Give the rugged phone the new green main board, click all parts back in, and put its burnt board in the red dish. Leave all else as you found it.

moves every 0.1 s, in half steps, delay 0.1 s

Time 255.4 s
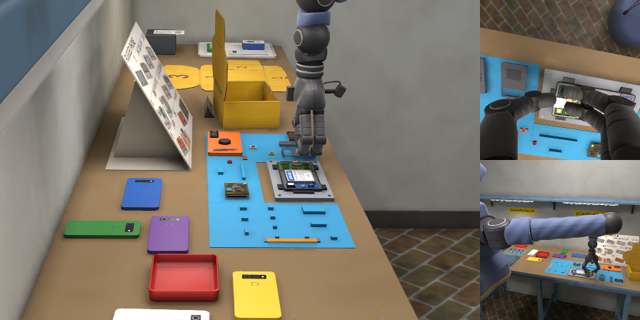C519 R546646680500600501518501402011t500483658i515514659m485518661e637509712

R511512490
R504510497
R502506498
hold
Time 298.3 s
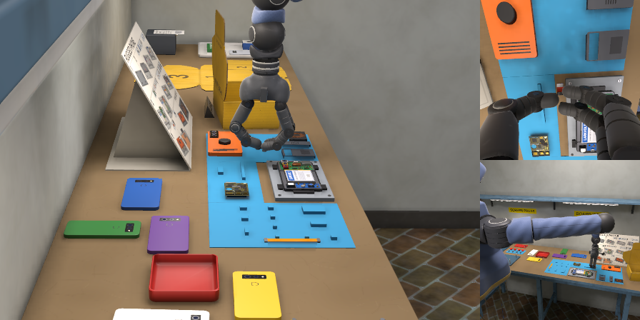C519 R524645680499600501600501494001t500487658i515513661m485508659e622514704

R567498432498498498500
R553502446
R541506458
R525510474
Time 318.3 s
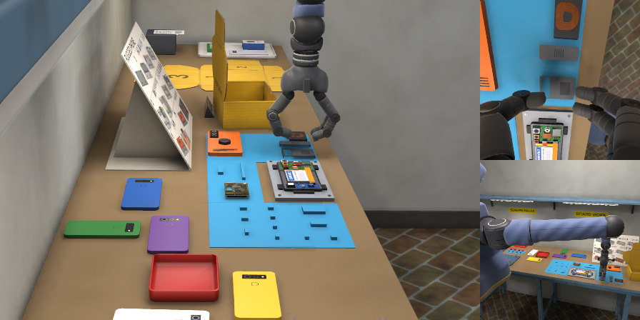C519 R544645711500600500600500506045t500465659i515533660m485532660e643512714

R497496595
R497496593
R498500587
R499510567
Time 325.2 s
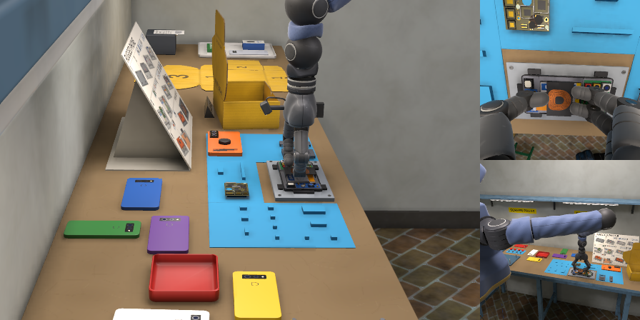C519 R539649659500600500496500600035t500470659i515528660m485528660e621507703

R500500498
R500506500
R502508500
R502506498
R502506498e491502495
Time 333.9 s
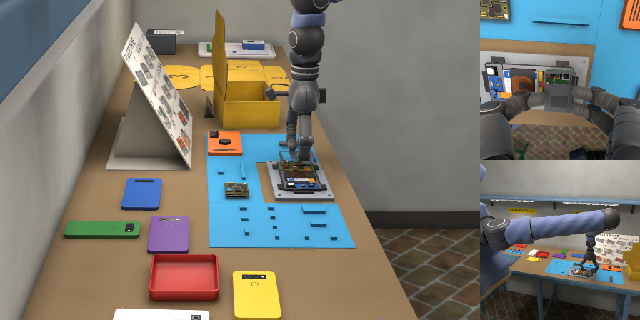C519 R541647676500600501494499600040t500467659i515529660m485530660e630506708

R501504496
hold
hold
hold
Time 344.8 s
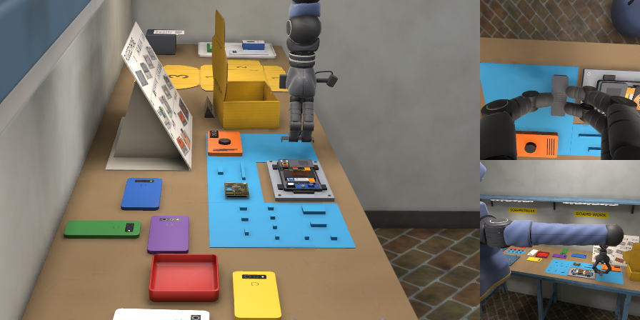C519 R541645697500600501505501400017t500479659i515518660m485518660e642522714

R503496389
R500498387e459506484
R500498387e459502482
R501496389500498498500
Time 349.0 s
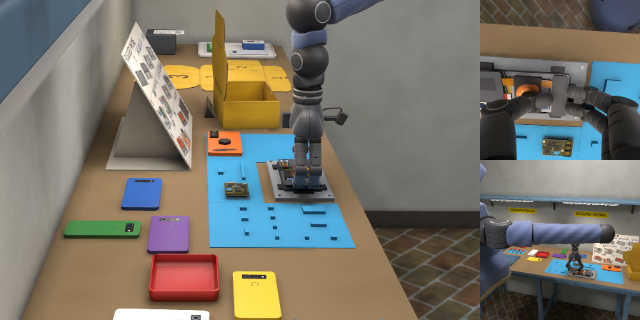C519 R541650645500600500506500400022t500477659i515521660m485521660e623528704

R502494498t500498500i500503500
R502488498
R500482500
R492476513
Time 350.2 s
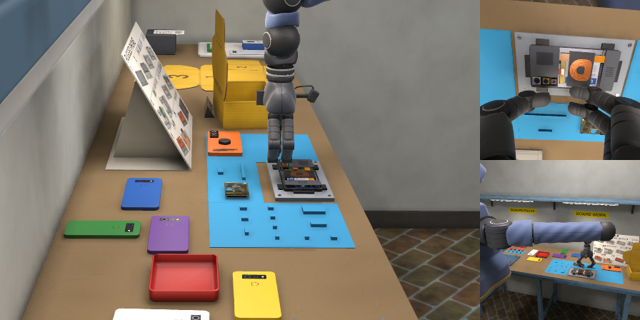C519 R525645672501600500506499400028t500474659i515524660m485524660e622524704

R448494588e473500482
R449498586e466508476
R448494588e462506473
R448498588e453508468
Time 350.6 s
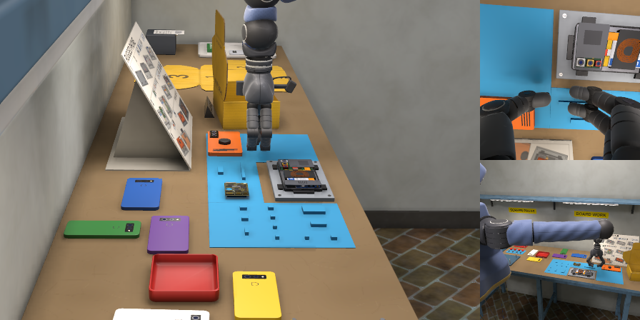C519 R514644692501600499506499400028t500474659i515524660m485524660e615523700

R450500588502500502500e448514461
R449492584
R456498575
R466510559
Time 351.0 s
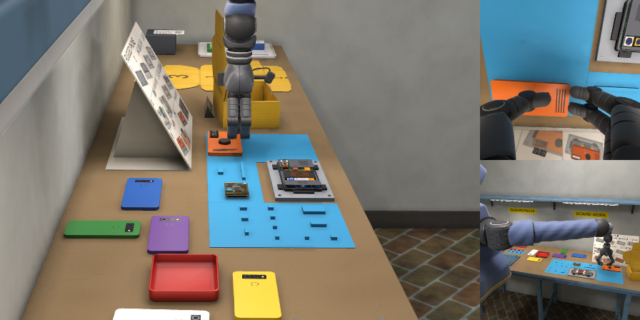C519 R503645711501600499506499400028t500474659i515524660m485524660e604525691

R474514544
R487518522
R497518506
R502512500
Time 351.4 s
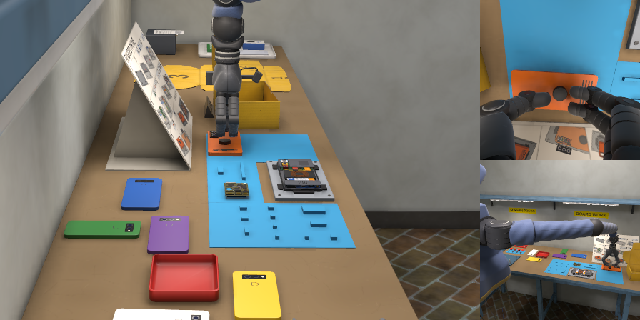C519 R498648719501600500506499400028t500474659i515524660m485524660e598529685

R503506495
hold
hold
hold
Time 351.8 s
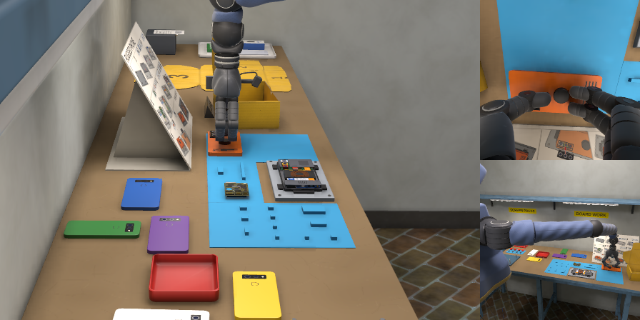C519 R498650719500600500507500400028t500474659i515524660m485524660e598530685

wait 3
R504496497
R506496497
hold
hold
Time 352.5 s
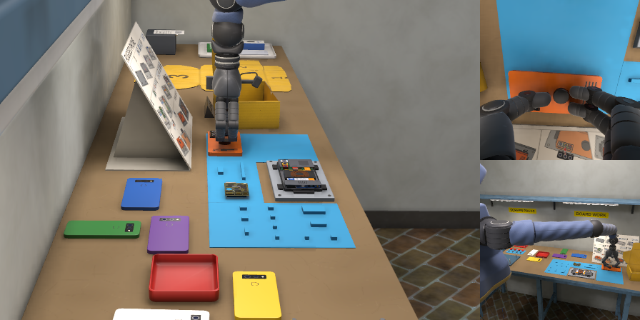C519 R498650719500600500506500400028t500474659i515524660m485524660e598530686

hold
R501502496t500498500i500502500m500502500
R501506494500502500500
R501508494
R503506495
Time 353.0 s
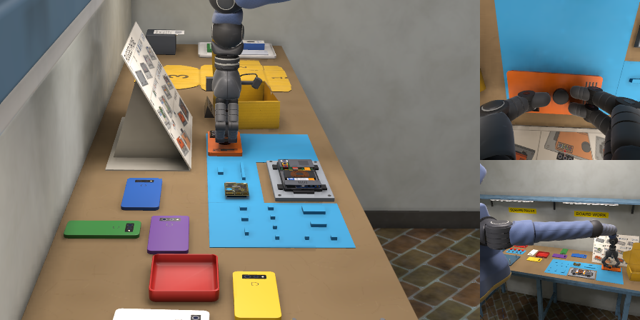C519 R498651719500600500506500400031t500472659i515526660m485526660e597531685

R504504497
R504504497
hold
hold
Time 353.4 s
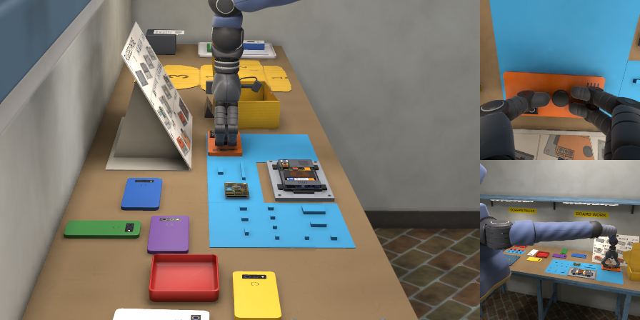C519 R498653719500600500506500400032t500472659i515526660m485526660e597532685

hold
Rt500510500i500492500m500492500
R504496497t500505499i500497499m500497499
Rt500512495i500491496m500491496
Rt500511493i500491495m500491495
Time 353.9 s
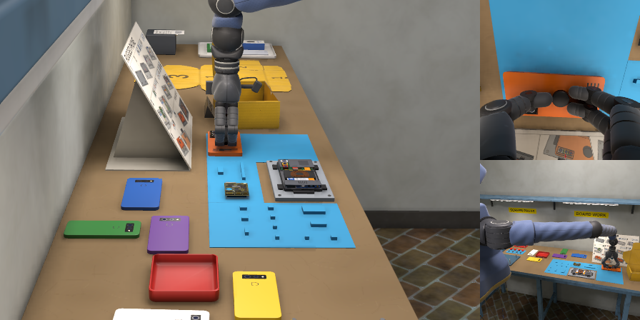C519 R498653719500600500506500400022t500478658i515522659m485522660e597532685

Rt500510495i500492497m500492496
Ri500492497m500490496
Rt500511495i500491497m500489496
Ri500490496m500488495
Rt500512494i500489496m500487495
R501494496t500513493i500488495m500487494
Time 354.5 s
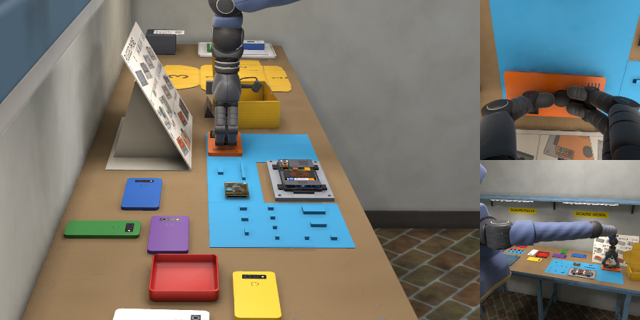C519 R498653719500600500506500400019t500480658i515520659m485522660e597532685

R503492495t500514493m500486494
R504488497t500515492i500487494m500486493
R504484497m500485493
R504482497t500515492i500486493m500485492
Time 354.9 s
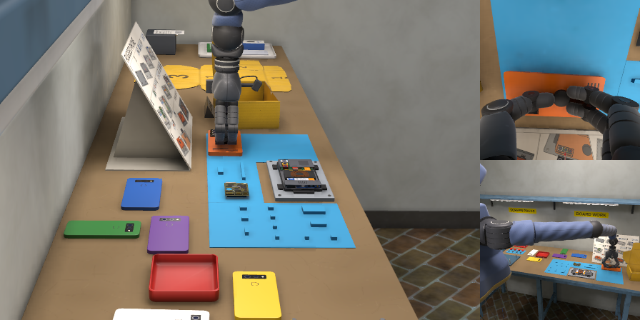C519 R498651719500600500506500400019t500480658i515520660m485521660e598531685

R504484497t500516492m500484492
Rt500516491i500486492
Rt500517491i500485492
hold
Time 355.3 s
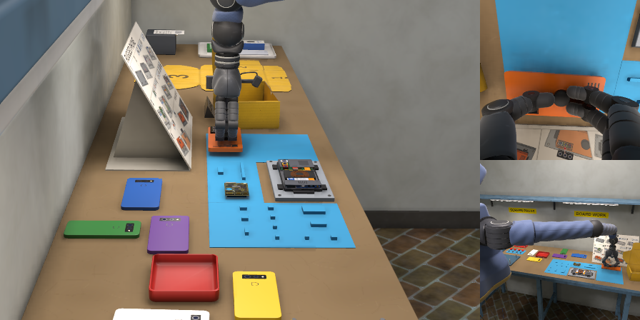C519 R498650719500600500506500400018t500480658i515520660m485521661e598530686

Rt500517490m500483491
R503494495t500518489i500484491
R503488495m500482490
R505480495i500483491
R510468486
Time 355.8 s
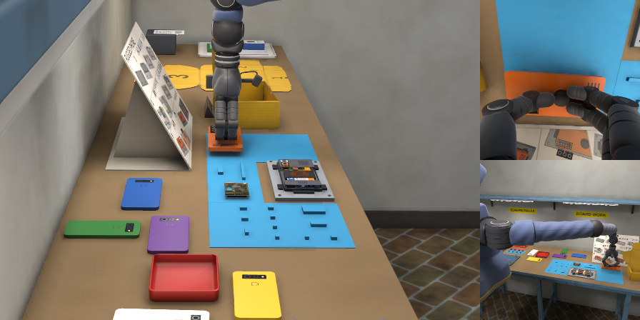C519 R498648719500600500506500400018t500480658i515520660m485521661e599529686

R519460475
R536464455
R551478434500498500500e551484543
R558488421e550486541
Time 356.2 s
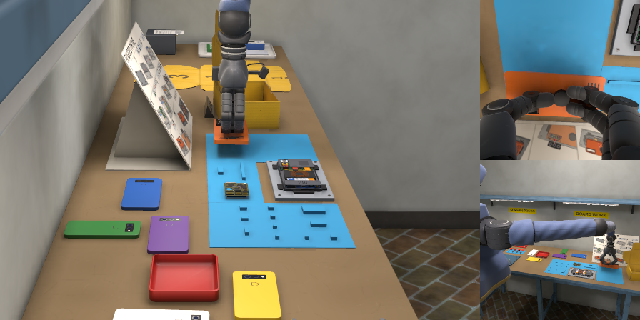C519 R505643710500600501506501400018t500480658i515520660m485521661e609523695

R561492417
R564498412
R564500412
R562498412e531492520
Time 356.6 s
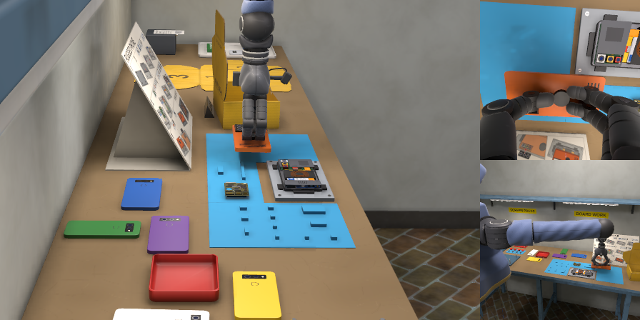C519 R517642693499600501506501400018t500480658i515520660m485521661e621522703

R564498412e525480517
R564496412
R563498414
R559500419
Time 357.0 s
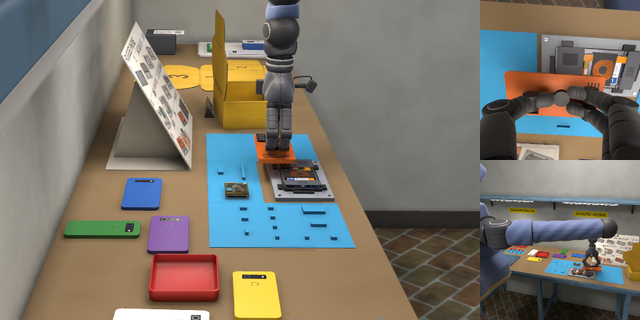C519 R531642674499600501506501400018t500480658i515520660m485521661e627519707

R554500426
R546500437
R535500451e502500502
R522504469t500518490i500483490
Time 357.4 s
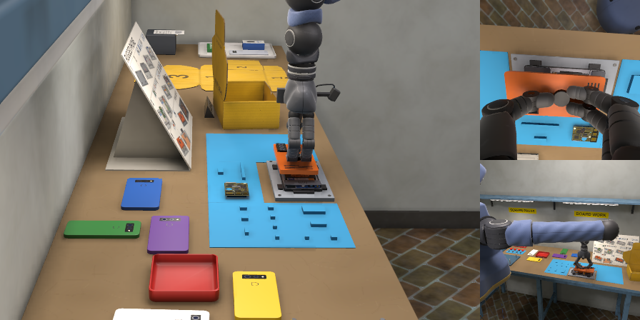C519 R540643661499600501506501400018t500480658i515520660m485521661e630520709

R512508482500498498500
R505510491
R501504496
R502500498
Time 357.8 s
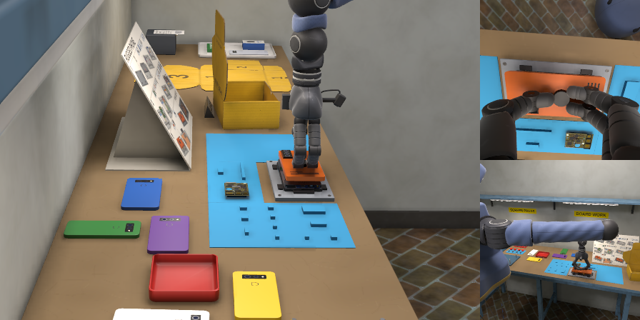C519 R541645659500600500507500400018t500480658i515520660m485521661e629520708

hold
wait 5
R500496498
hold
R500496498
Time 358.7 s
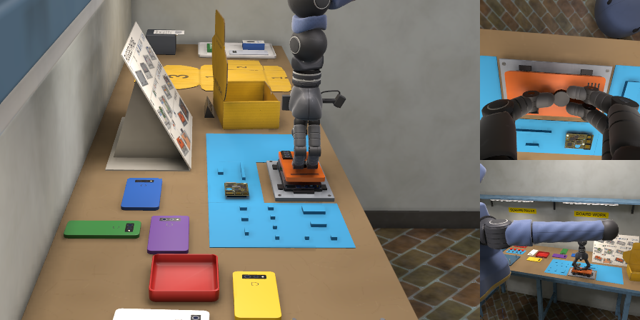C519 R541645659500600500507500400018t500480658i515520660m485521661e629520708

hold
hold
R502502500501500506500
R502508500500502512500
R504508499499502510500
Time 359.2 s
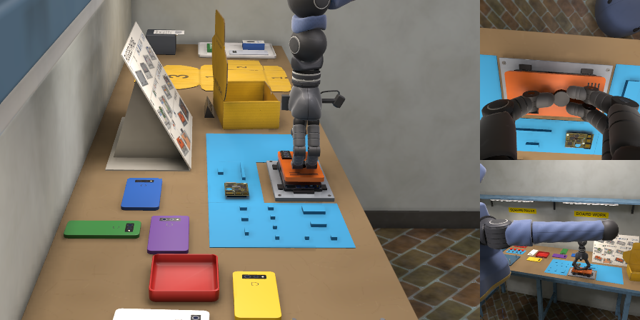C519 R541646660498600501507501400018t500480658i515520660m485521661e632521709

R502506500499500506500
R500504498501500504500
R497502496i500482489
R497498496500500498500
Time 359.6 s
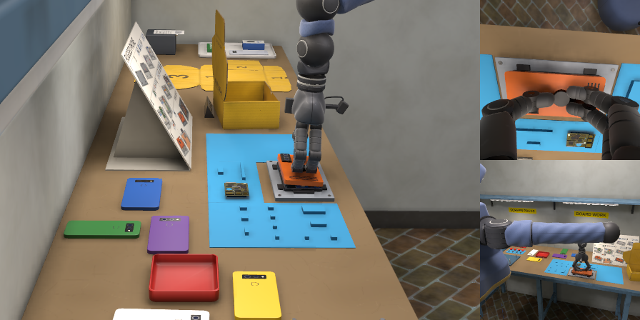C519 R541648660493600500506501400018t500480658i515520660m485521661e633522710

R497498496499500496500
R497498496501500494500
R497500496501500492500
R498502498501500492500
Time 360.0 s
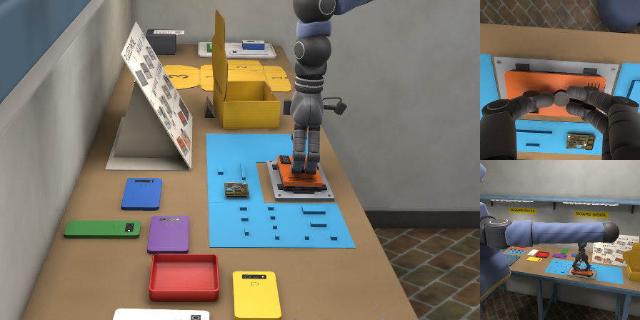C519 R541648660497600500507501400018t500480659i515520660m485521661e630522708

R500504498
R500506498
R502512500
R502518500
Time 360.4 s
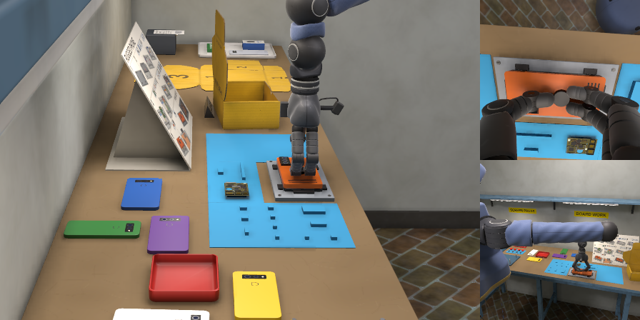C519 R540649660499600501507501400019t500480658i515520660m485521660e628523708

R502526500t500519488i500484492m500482491
R500530500
R500530500
R500518500
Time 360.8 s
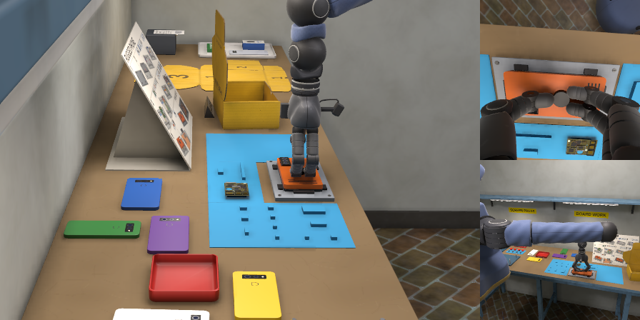C519 R541650659499600500507501400019t500479657i515520658m485521659e628524708

R500508500500500498500
R500498500e496496499
R500492500e500494500
R500488498e500496500
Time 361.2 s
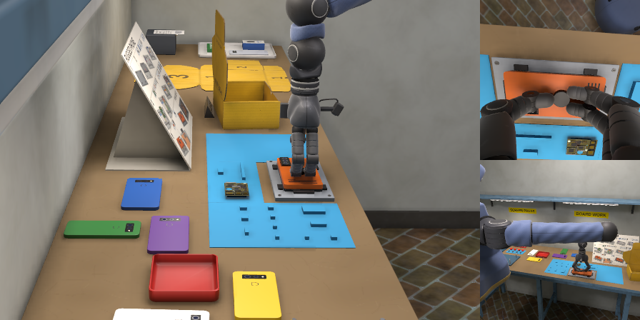C519 R541649660500600500507500400019t500480657i515520659m485522660e628523708

R500488498e496498499
Re496498499
hold
hold
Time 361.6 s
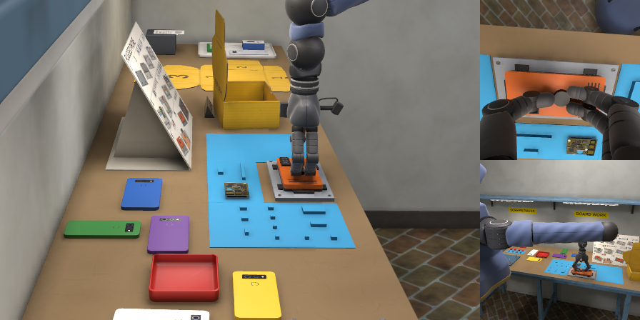C519 R541649660500600500507500400018t500480658i515520660m485522661e628522708

hold
R500494498t500514491i500487493m500486492
R500498498t500505497i500495498m500495498
R500500498t500499500i500501500m500501500
Rt500498500i500502500m500502500
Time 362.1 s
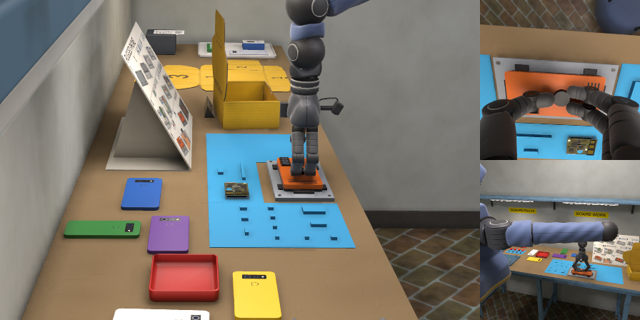C519 R541649660500600500507500400019t500480658i515520660m485522661e628522708

Rt500496500i500504500m500504500
Rt500495500i500505500m500505500
Rt500487501i500511500m500512500
R504496497t500490501i500508500m500513500
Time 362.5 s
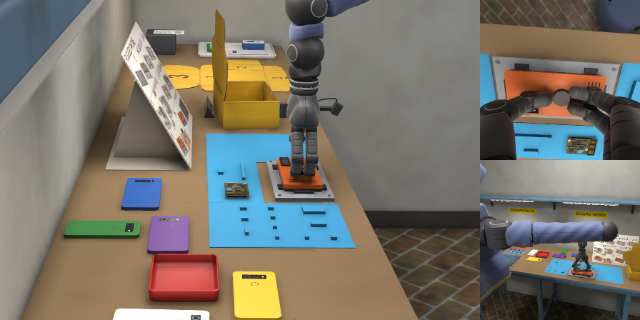C519 R540649660500600500507500400030t500473658i515526660m485526660e628522708

R502490498t500493500i500506500m500512499
R499484496m500508499
R486480488m500499500
R471478478m500496500
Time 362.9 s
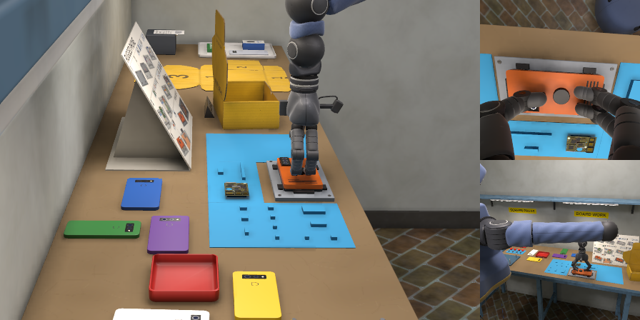C519 R539647659500600500507500400046t500466658i515532660m485537660e627522707

R451482467m500495501
R435488457m500497500
R424494448e424504450
R422496446e420502445
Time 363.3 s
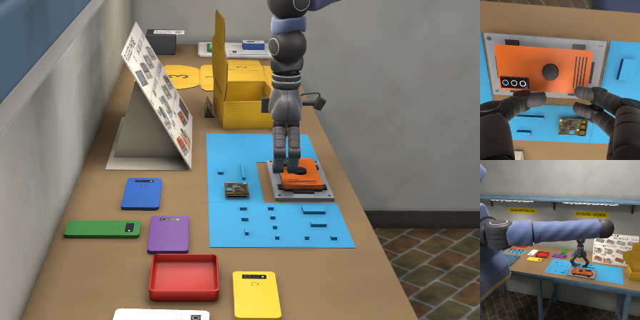C519 R526645651500600500507500400043t500466658i515532660m485533660e615521699

R424498448e425502444
R433504453
R444508463
R462516473
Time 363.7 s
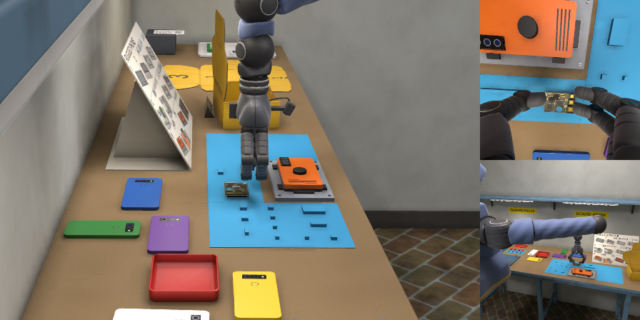C519 R511646642501600500507500400043t500466658i515532660m485533660e601522688

R482518484
R493516493
R500510498
R502506500
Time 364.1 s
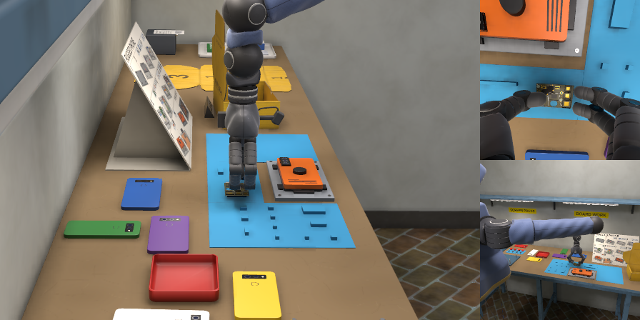C519 R508650640500600500507500400043t500466658i515532660m485533660e598525686

hold
hold
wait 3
R503506495
R503512495
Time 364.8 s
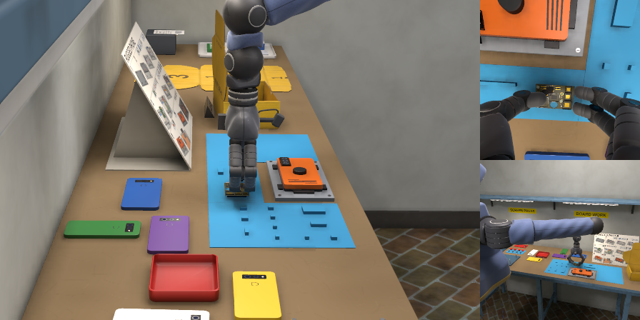C519 R508651640500600500507500400043t500466658i515532660m485533660e598525686

R503512495
R502508498
hold
hold
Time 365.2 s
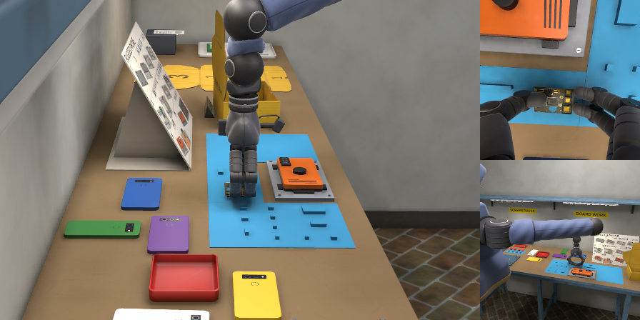C519 R509654640500600500507500400043t500467658i515532660m485533660e598527686

hold
Rt500505501i500495500m500495500
hold
Ri500499500m500495500
Rt500500499i500499499m500499499
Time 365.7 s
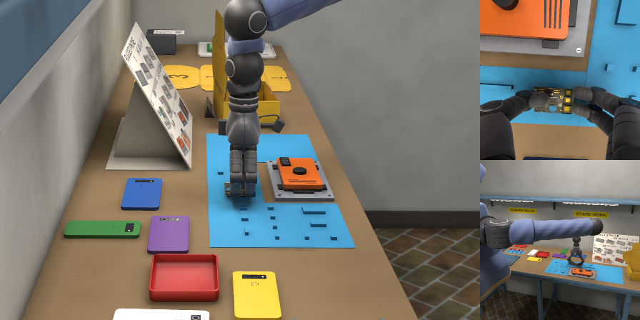C519 R509654640500600501507501400039t500469659i515530661m485531661e598527686

Rt500502499i500497498m500497498
Rt500504498i500495497m500496497
R502496498i500496498m500496498
R502494498t500505499i500495499m500495499
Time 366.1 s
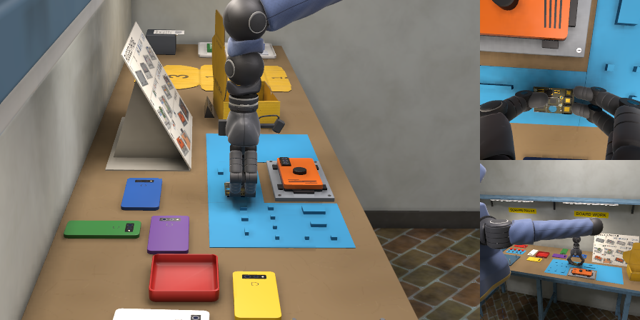C519 R509654640500600501507501400038t500469658i515530660m485530660e598527686

R502490498i500495499
R502486498
R502484498
R502482498
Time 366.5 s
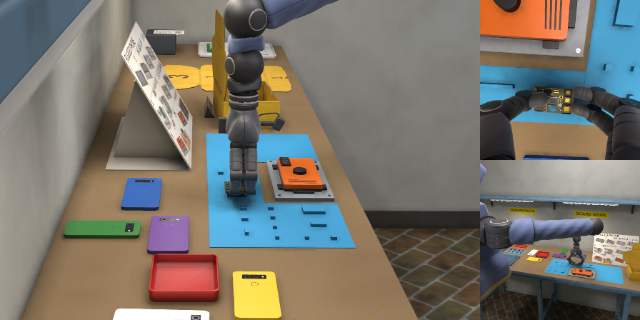C519 R509652640500600500507500400038t500469659i515530660m485530660e598526686

R502486498
hold
R502496498
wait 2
R502490498
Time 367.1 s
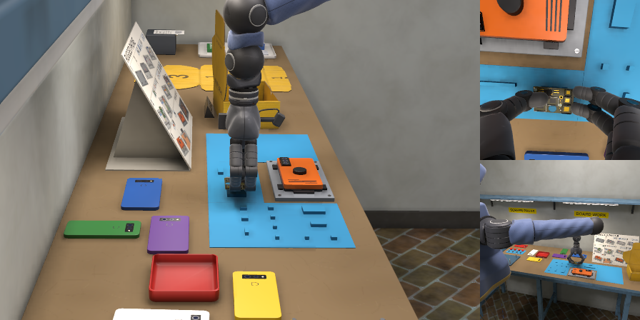C519 R509650640500600500507500400038t500469659i515530660m485530660e598525686

R501480496500502500500
R501464490500506500500e494484497
R497454478500508500500e486464490
R489458449500512500500e470458472
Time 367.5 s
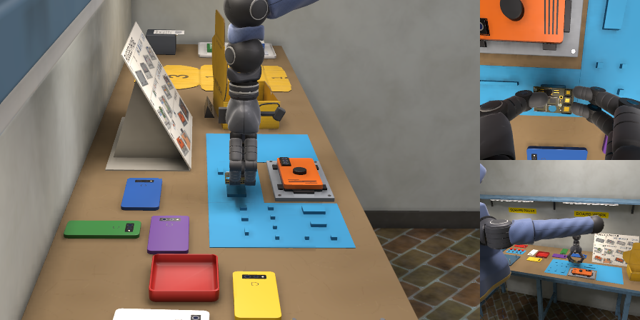C519 R508645638500600500503500400038t500469659i515530660m485530660e598521686

R485472419500516500500e455480456
R479488396502518498500e448504445
R478496388500518500500
R478500386500518500500
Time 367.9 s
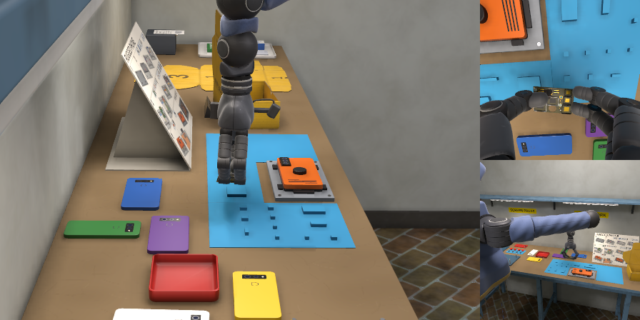C519 R504642618500600500491500400038t500469659i515530660m485530660e588519675

R476492390500518500500e441478425
R478496388500518500500e440478418
R476494388500518500500t500506497e445502425
R478498386500518500500e449516422
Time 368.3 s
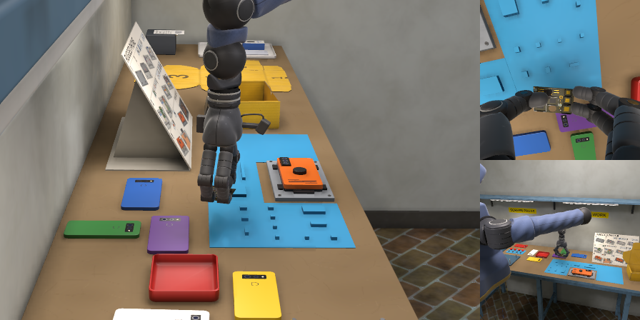C519 R498641595500600500477500403038t500469659i515530660m485530660e576517660

R478498386500518500500
R478498388500518500500e451490412
R480500388498518500500e457494409
R478494388500518502500e459506413
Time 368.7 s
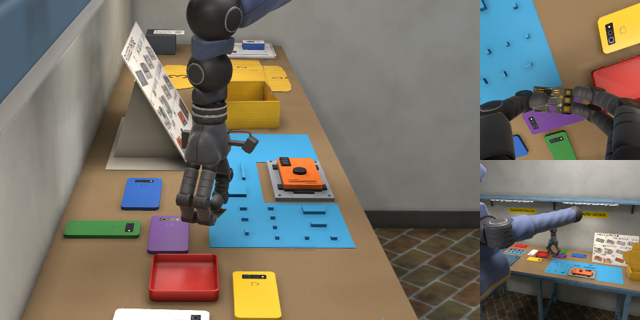C519 R493642572501600500464500407038t500469658i515530660m485530660e566516641

R478496390500518502500e464522414
R479496394500518502500
R482504404500518500500
R485502419500514500500e476486415
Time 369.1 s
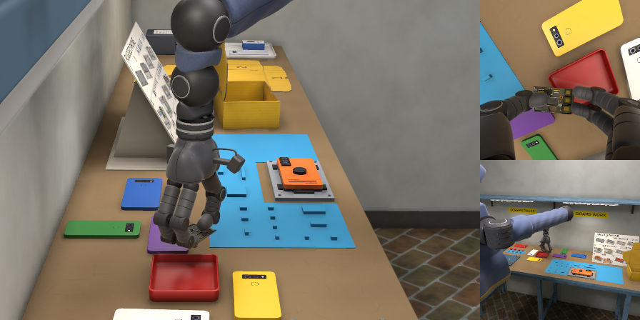C519 R488642550500600500452500412038t500469658i515530660m485530660e559520623

R489508439500510500500
R495510466500506502500
R500520488
R500514500
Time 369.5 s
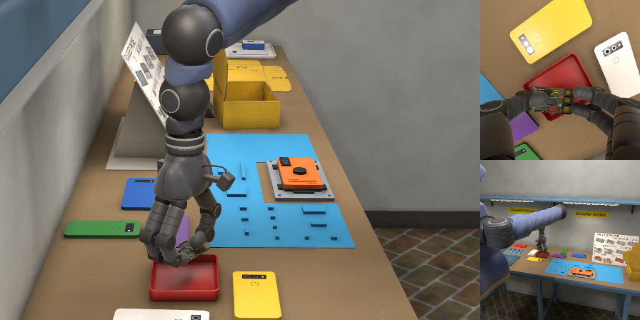C519 R486645542500600501447501415038t500469658i515530660m485530660e557519614

R502508500
hold
hold
hold
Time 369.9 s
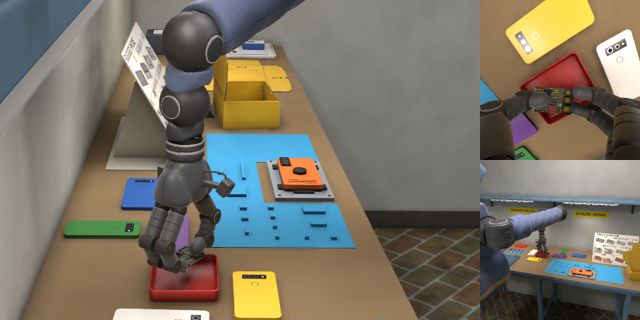C519 R486646542500600500448500415038t500469658i515530660m485530660e557519614

hold
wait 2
R504502499
R506506503
R506518503
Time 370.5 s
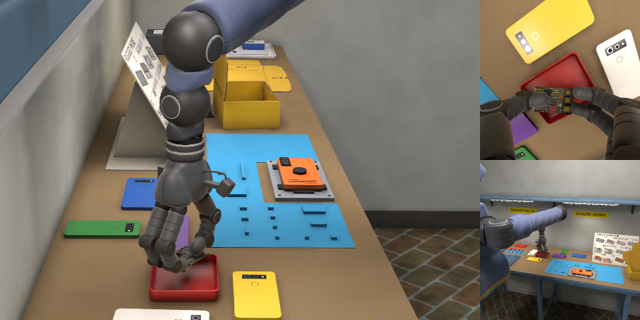C519 R487647542500600500448500415038t500469658i515530660m485530660e557520615

R504526501
R504530497
R501524496
R502516498
